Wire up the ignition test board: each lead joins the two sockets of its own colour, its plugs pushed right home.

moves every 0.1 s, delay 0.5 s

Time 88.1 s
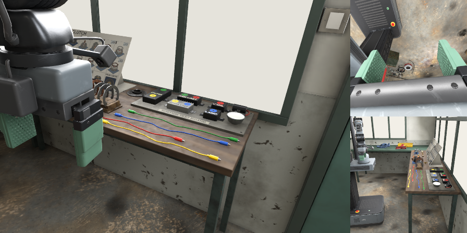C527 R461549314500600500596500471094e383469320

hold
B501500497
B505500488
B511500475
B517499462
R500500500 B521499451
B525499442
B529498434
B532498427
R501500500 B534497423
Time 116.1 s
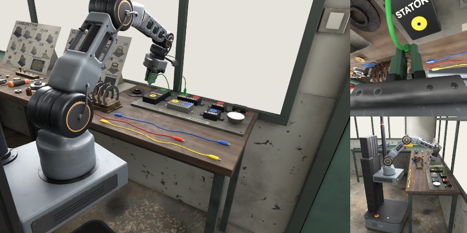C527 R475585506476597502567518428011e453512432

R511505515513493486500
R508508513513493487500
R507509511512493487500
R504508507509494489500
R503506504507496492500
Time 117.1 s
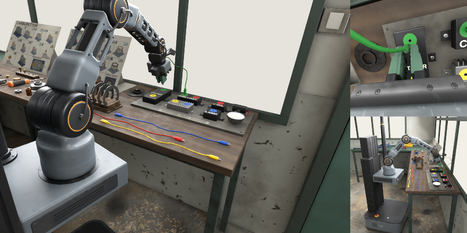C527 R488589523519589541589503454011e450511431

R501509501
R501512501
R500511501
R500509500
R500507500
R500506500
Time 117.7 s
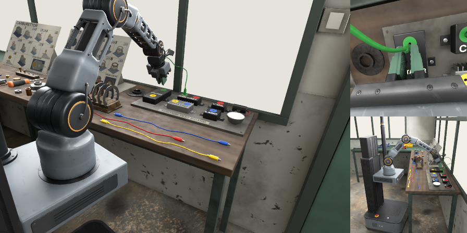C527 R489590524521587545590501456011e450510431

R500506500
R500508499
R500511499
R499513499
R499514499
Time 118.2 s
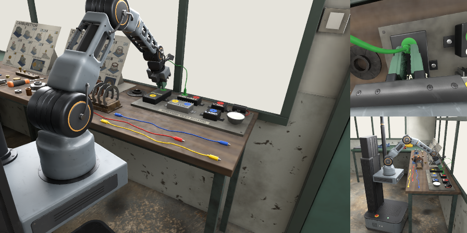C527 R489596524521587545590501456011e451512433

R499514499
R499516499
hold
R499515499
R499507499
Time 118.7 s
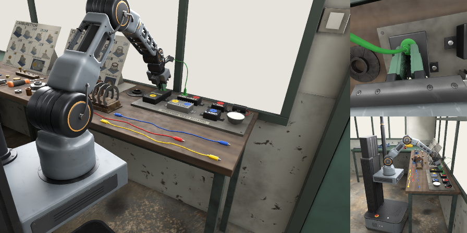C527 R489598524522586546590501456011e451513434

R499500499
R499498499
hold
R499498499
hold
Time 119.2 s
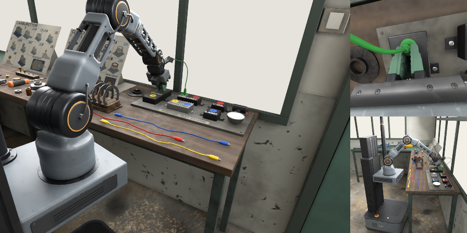C527 R489598524523585548590501456011e451513434

R499498499500500500510
R499498499500500500507
hold
hold
hold
hold
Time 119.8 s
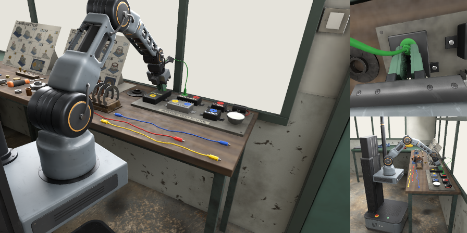C527 R489598524522587545590501456011e451513434

hold
hold
R498495493
R495489485499499500505
R493482476495496498500
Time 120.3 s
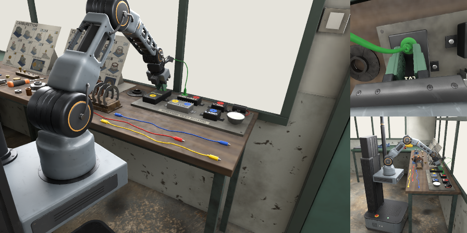C527 R489598524522587545590501456018e451513434

R493480469490493497509
R493480463487490495500
R496481460485489494504
R498483458484489494500
R501485456484489494503
R503488455484488494500
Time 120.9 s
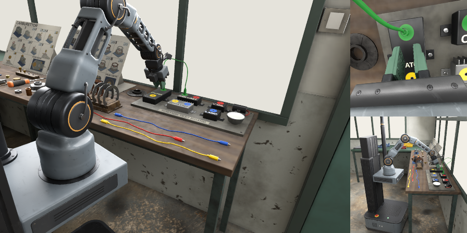C527 R486592517521589541591497459024e449509429

R505491455484488495504
R508493455484488495500
R510495454484489494500
R511497454484489494500
R512499454484488494500
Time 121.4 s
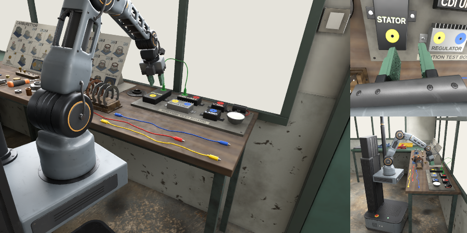C527 R484583495523595521596481481034e444500416

R513501455483488494500
R514502457483489494503
R515503458484489494500
R515505459484488494500
R515506461484488494500
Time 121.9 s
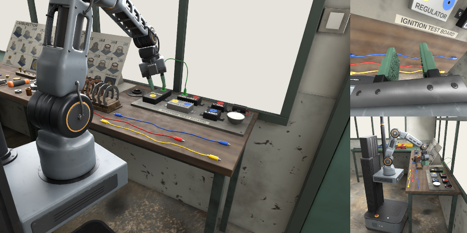C527 R487581471530596500595471508038e441495405

R516507464484488494500
R516508466484489494500
R515508468485489494500
R514509471485489494500
R514510474485489494500
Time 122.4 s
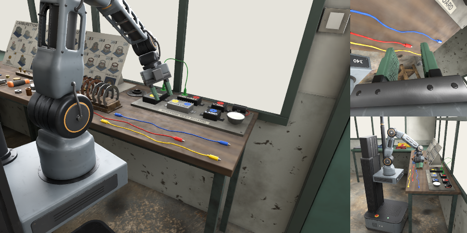C527 R493583449540589480587469537041e439493397

R513510478484488494500
R512510481484488494500
R511510485485489494500
R510510489485489494500
R508510493485489494500
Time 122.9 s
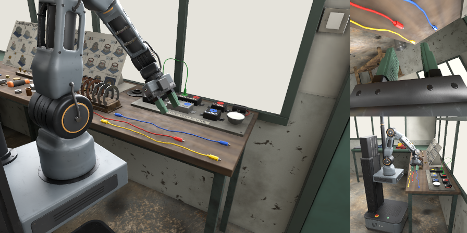C527 R500587432554577466574475562041e439493395

R506509497486489494500
R504507500488491495500
R502505502491493497500
R501503501
R501501500499499499500
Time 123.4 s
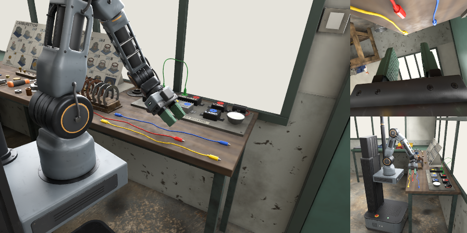C527 R506592423568561460557490581041e443494401

hold
hold
R500507500500500500483
R500515500
R501522501
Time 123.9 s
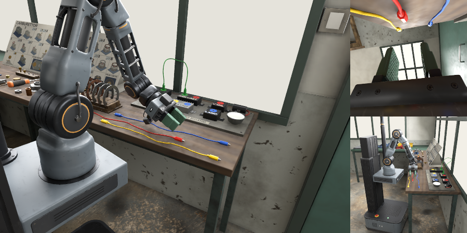C527 R508595423577550460546501589041e447497408

R500524500
R500520500
R500514500
hold
R500502500
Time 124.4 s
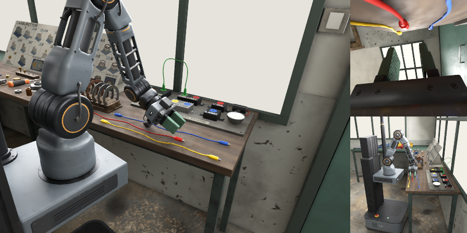C527 R508599423577550460546500589032e449499411

hold
R500500500500500500476
hold
hold
hold
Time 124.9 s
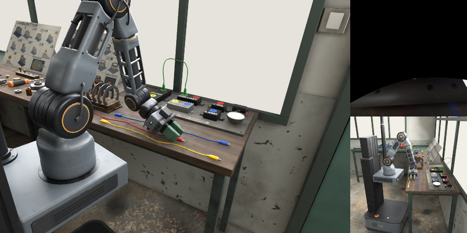C527 R508607423577550460546500589024e454503418

hold
hold
hold
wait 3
R501496501502502501500
R501491502506504502500
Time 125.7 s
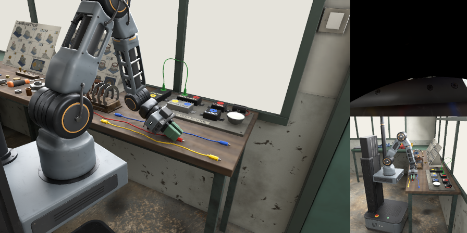C527 R508607423577550460546500589011e454503418

R503487504510507504500
R505485506512510505500
R508484510513511505500
R509484513514511505500
R511485516515511505500
R513486519515511506500
R514486522515511506500
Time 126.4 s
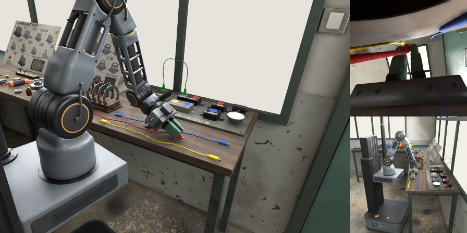C527 R509604424573555460551495586011e452501414

R515487523515511505500
R516488525515510505500
R517489527514510505500
R518490529514511506500
R519491530515511506500
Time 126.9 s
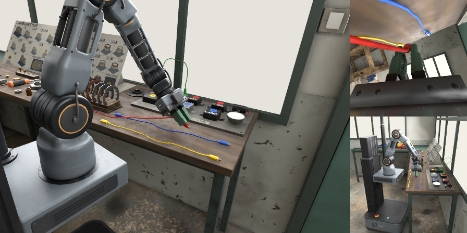C527 R514596431560571463569479570011e449497406

R520492530515511505500
R520493531515511505500
R519494531515511505500
R519494531515511505500
R519495531515511505500
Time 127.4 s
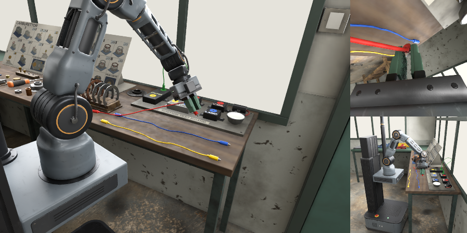C527 R523589444546585473583470548011e453499407

R519497531515510506500
R519498530515510506500
R518499529515511505500
R517500528515511505500
R516501527515511505500
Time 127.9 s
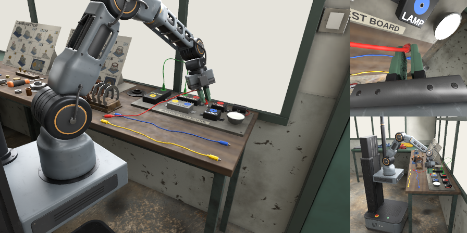C527 R534586460534593490592468521011e462504413

R515503524515511505500
R513504522515511505500
R512505520515511505500
R511505518515511506500
R509507515515511505500
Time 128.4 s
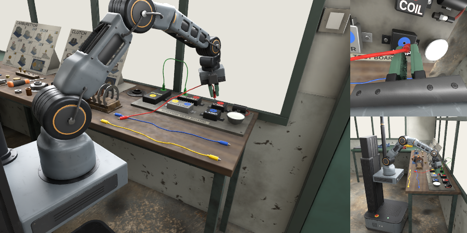C527 R544585476526596510597475494011e471512418

R507508512514510505500
R504507509511508504500
R502506505508506503500
R501503502505503502500
hold
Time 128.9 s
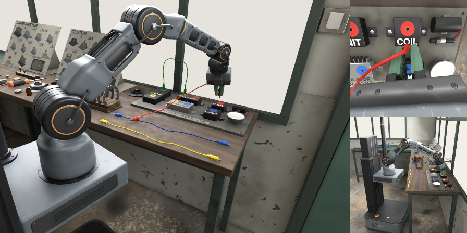C527 R552587487521593531594488469011e478519421

R500500500500500500500
hold
hold
hold
hold
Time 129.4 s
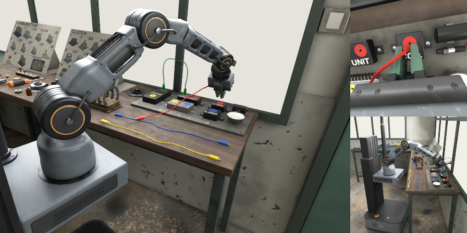C527 R554590491521587545590501456011e480521420

R500504500
R500509500
R500512501
R500510500
R500508500
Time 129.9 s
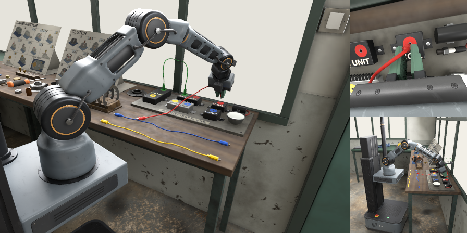C527 R554590491521587545590501456011e480521420

R500507500
R500506500
R499506500
R499508500
R499511500
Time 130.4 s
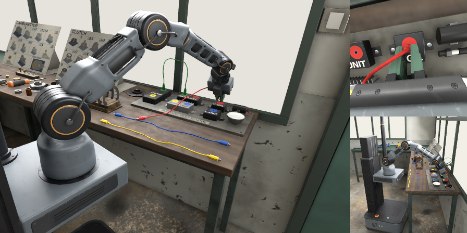C527 R554594491521587545590501456011e481522421

R499514499
R499514499
R499517499
R499517499
R499516499
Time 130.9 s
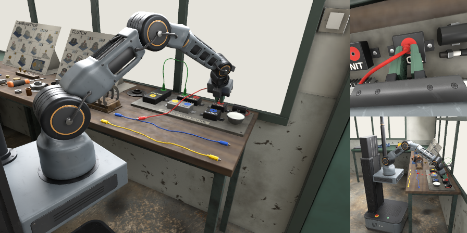C527 R554596492522586546590500456011e481523421

R499514499
R499506499
R498499499
R498497499
hold
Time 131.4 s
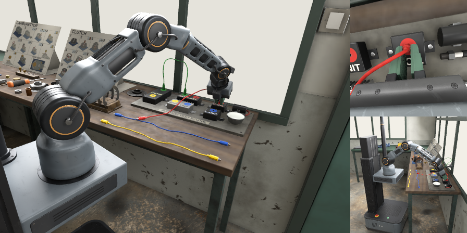C527 R555598492523585547590500456011e481523421

hold
R499497499500500500510
R499497499500500500507
hold
hold
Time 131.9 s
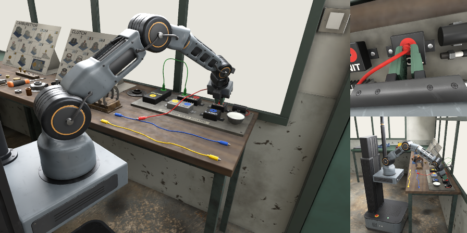C527 R555598492522587545590500456011e481523421

hold
hold
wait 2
R499492498500500501503
R497482496499501501510
R493470493496503504500
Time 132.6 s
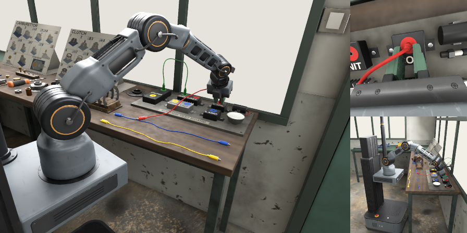C527 R554597491522587545590500456018e481523421

R488464492493505508519
R482459490490506511500
R476457488488507512516
R470459487487508513500
R466464487487509514508
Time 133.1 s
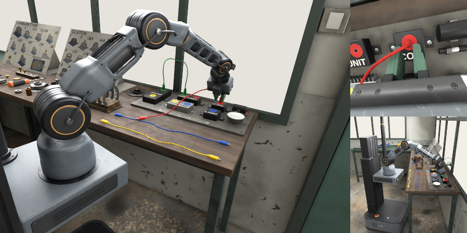C527 R553592490521588544589501455018e480521420

R462468486487509514500
R458471486487508514503
R456476486487508514500
R455481486487508514500
R453486486487508514500
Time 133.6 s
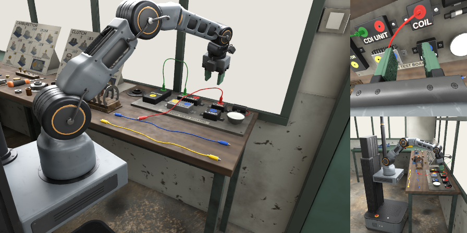C527 R541571485505597525582510443049e475515419

R452489486488508514500
R453494487488508514500
R455498487487508514500
R456504488487508514500
R458509489487508514500
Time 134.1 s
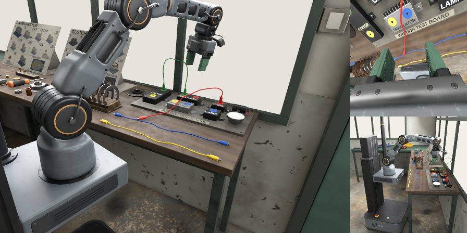C527 R519558478483598505568515429056e467510418

R462514490487508514500
R466519491487508514500
R471525493488508514500
R476529494488508514500
R483532495488508513500
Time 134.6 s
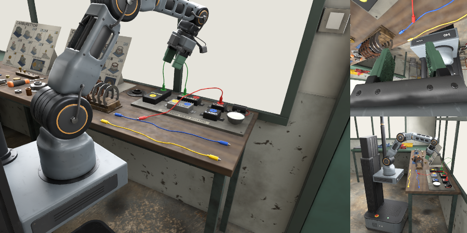C527 R495557472459590489553514416056e460505416

R489532497489507512500
R494526499492506509500
R498519499495504506500
R500510499
hold
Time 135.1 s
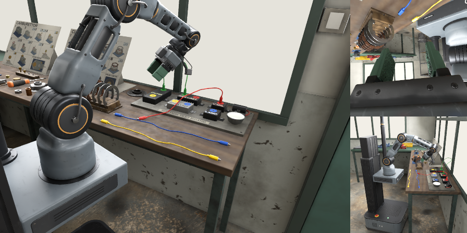C527 R479569469435573479537506407056e460506418

hold
hold
R498504498499499501484
R496509494499497502500
R494518490498495504500
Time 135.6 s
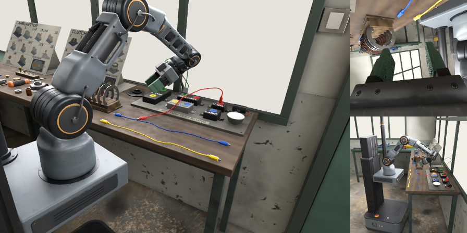C527 R477579468425562477530501405056e465511423

R492524486498493505500
R491527484497492505500
R490525484497492505500
R492520488498493504500
R495513493499496503500
R498506496
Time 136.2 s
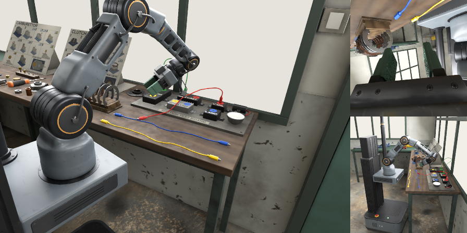C527 R476583466424560473534501406044e466512424

R500502498500499500500
hold
hold
R500506502500500500478
R499512503
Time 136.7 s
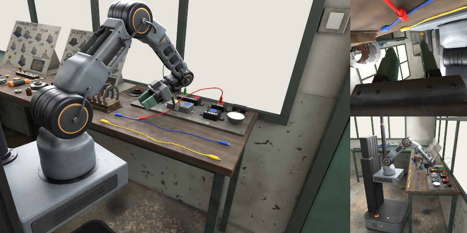C527 R471594460423552462545501411040e468516428

R499518503500500501500
R500519502
R500517501
R500512500
R499506501
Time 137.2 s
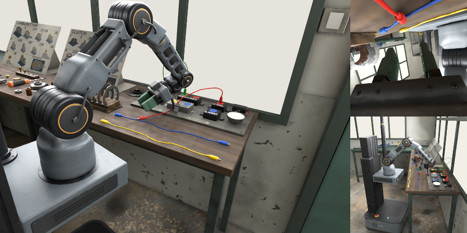C527 R471596460424552462545501411040e468517428

R499502502
R499503502
R500505501
R500504500
hold
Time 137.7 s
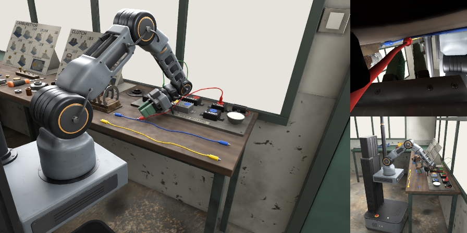C527 R471604461423551461546501411018e470522431

hold
R500500500500500500482
hold
hold
hold
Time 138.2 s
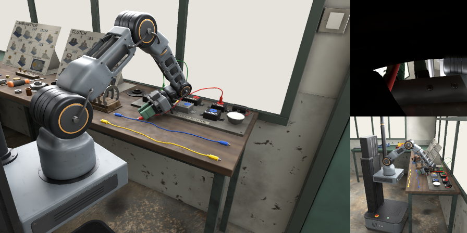C527 R471606461423551461545501411018e471523432

hold
hold
hold
hold
R506496503501499498500
R512492507503499497500
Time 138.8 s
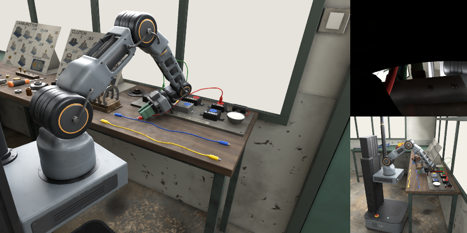C527 R470606461423551461546501411011e471523432

R519487512507497494500
R525484515510496491500
R529481519512495489500
R531481521513494488500
R531482522514494487500
R531483522514494487500
R530484522514494488500
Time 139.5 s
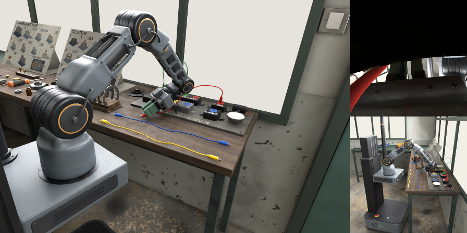C527 R475603464427557462547503412011e470522432

R529485522514494488500
R528487522514494487500
R527488522514494487500
R526490522514495488500
R525492521514495488500
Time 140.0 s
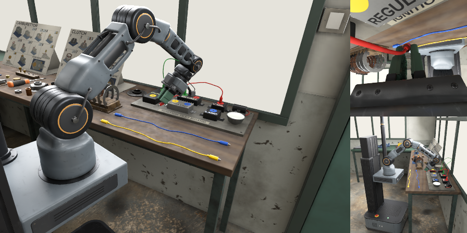C527 R492594474446579472558510419011e470519429

R524494521514494487500
R522494520514494487500
R521496519514494488500
R520498519514494488500
R518501518514495487500
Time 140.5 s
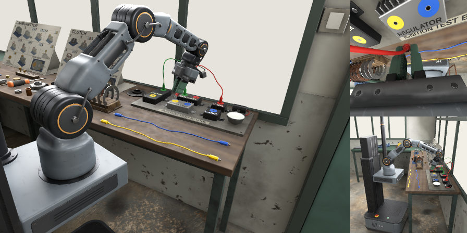C527 R507587485469594488569514429011e470519429

R515502516514495487500
R513504515514494487500
R512506514514494488500
R510508512514494488500
R508509510513494488500
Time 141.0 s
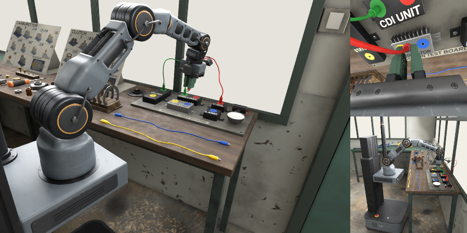C527 R519584495492599510579512440011e469518427

R504509507510496490500
R502507505508497493500
hold
hold
R500500500500500500500
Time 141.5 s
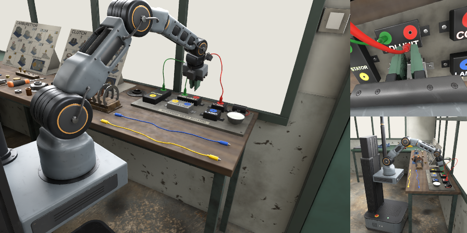C527 R526587502513593534587506451011e467514425

hold
hold
R500505500
R500509500
R500512500
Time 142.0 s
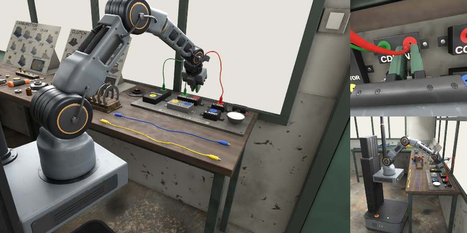C527 R528590504521587545590501456011e467513424

R500511500
R501508500
R501506500
R500505500
R500506500
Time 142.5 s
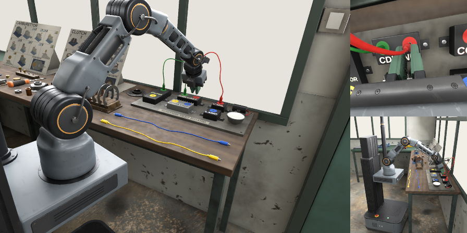C527 R528592505521587545590501456011e467514424

R500508500
R499511500
R499511499
R499513499
R499513499
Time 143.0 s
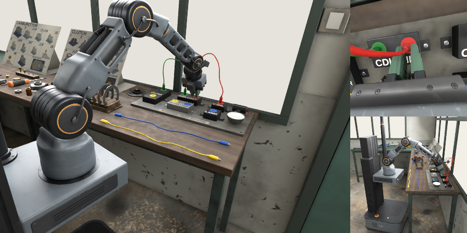C527 R528596505522587545590501456011e468515425

R499516500
hold
R499514499
R499506499
R499499499
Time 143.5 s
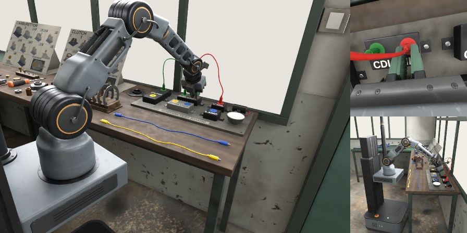C527 R528598505523586546590500456011e468516426

R499497499
hold
hold
R500497500500500500510
R500497500500500500507
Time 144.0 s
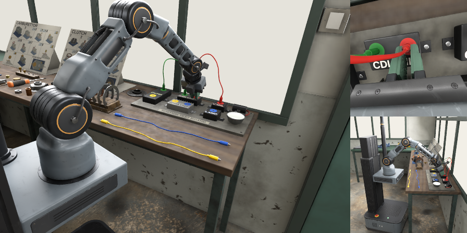C527 R528598505522586546590500456011e468516426

hold
hold
hold
hold
hold
hold
